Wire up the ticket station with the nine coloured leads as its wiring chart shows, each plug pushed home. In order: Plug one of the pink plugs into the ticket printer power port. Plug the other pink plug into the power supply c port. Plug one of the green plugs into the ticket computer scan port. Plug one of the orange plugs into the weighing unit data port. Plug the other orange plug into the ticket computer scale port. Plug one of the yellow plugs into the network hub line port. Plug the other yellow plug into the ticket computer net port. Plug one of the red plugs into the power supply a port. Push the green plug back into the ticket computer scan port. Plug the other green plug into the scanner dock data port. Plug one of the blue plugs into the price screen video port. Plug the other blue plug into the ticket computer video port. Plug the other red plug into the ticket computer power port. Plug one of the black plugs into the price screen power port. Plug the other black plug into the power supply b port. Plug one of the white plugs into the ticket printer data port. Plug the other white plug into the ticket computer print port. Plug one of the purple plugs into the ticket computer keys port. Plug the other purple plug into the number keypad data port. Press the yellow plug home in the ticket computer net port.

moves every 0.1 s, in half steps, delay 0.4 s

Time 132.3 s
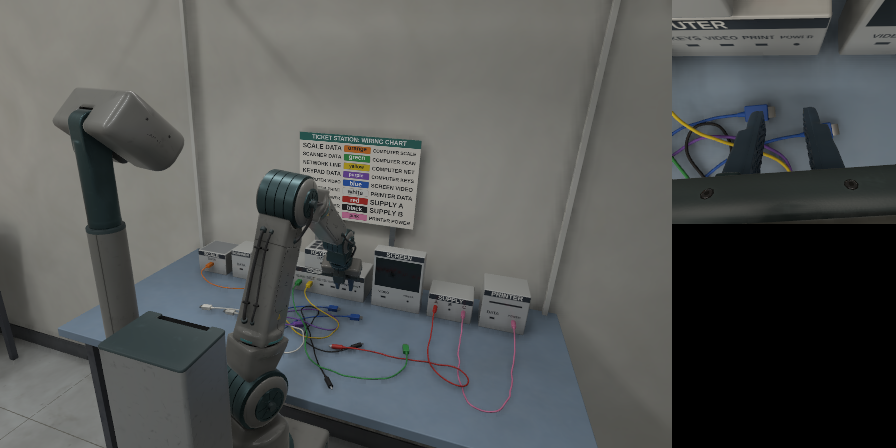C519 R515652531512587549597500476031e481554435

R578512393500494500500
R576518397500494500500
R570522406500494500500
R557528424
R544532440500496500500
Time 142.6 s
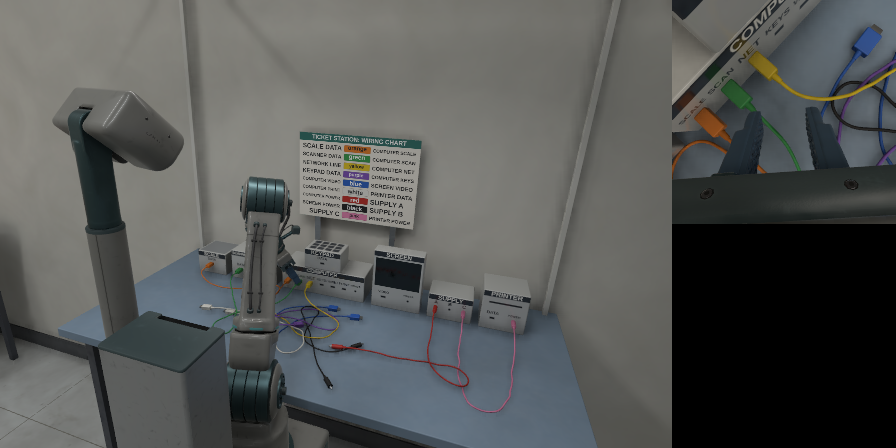C519 R476656549544587522544500410035e466563461

R586522453500534500500
R562532466499524498500
R531538482499514498500
R512534492
R502520499
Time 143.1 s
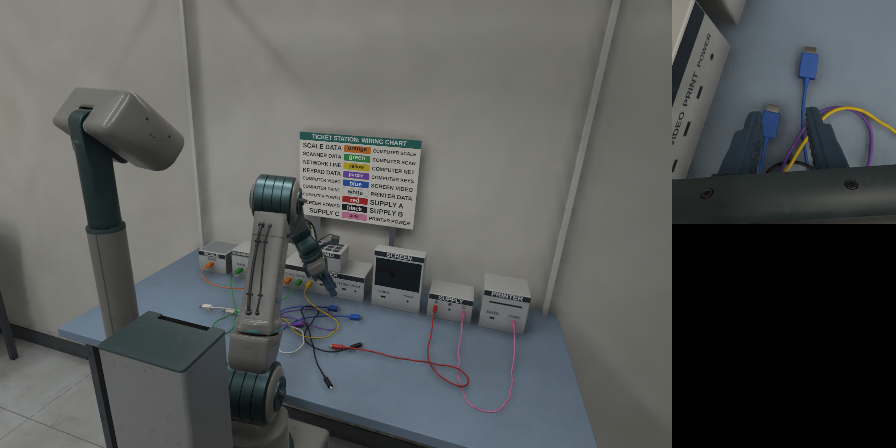C519 R508657532550587501502501400035e473561456

hold
hold
hold
R509514499500504500500
R517526496500510500500
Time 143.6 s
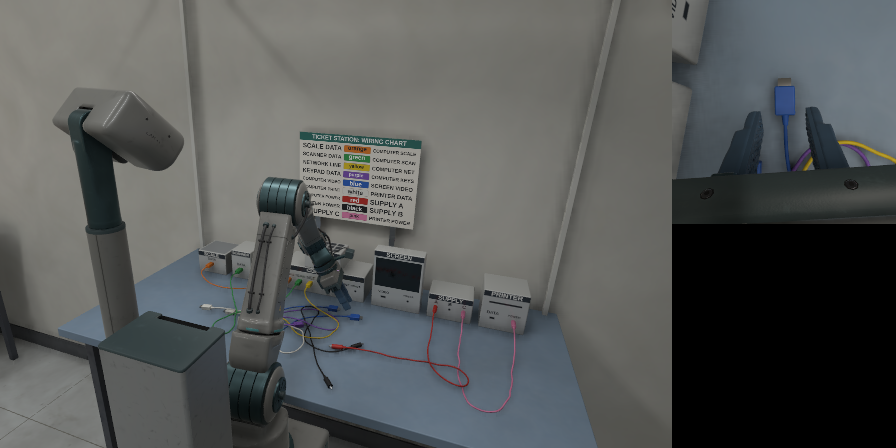C519 R516665528550587495490500401035e476563460

R521534496500510500500
R519532497500506500500
R515528497
R511520498
R506512498e509504503
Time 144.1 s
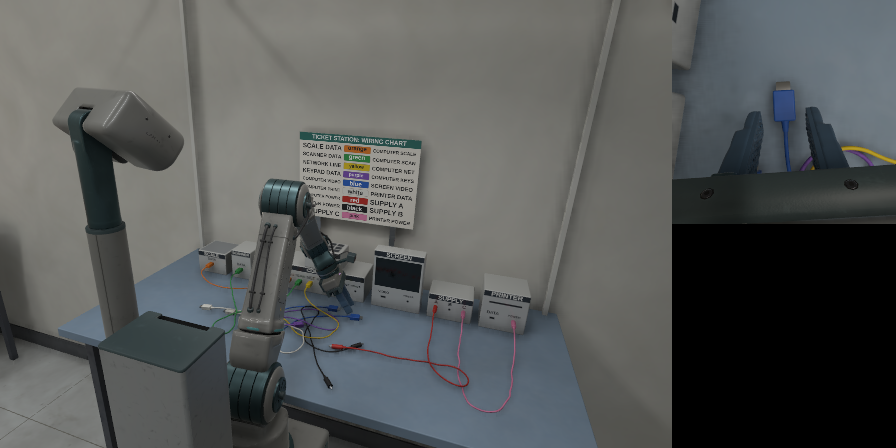C519 R518668527550587493485500401035e476565462

hold
hold
hold
R498500501500500500465
hold
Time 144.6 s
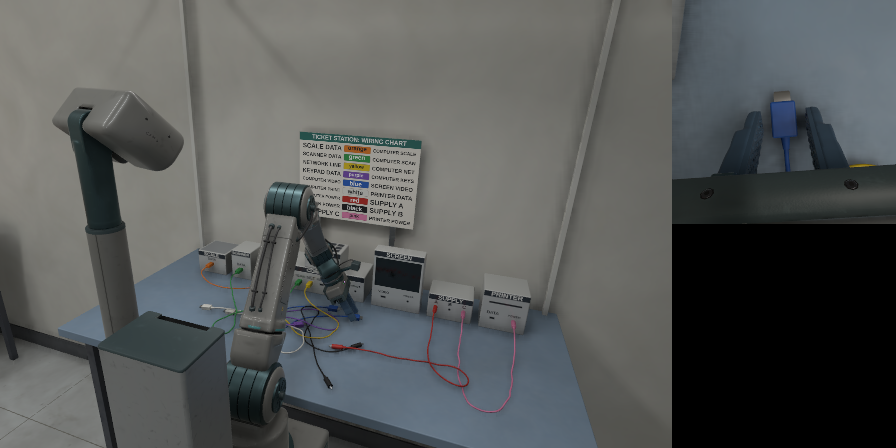C519 R521674527549587492484500401035e478567465

R500500500
hold
hold
hold
R503466501500496500500
